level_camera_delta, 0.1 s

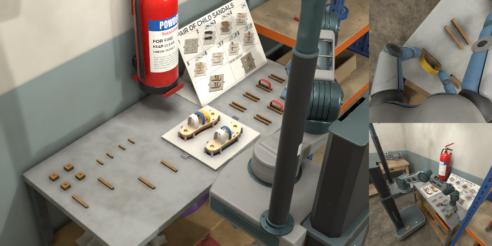R 460 1230 1742, 0 100 0, -75 0 66, 63, tips 0 -41 157, 124 0 138, 0 41 157, -124 0 138. Base. Camera 1263, 0 63 77, 100 0 0

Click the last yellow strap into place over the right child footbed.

R500500500500500500490t500505500i500500500m500495500r500500500 B500500500
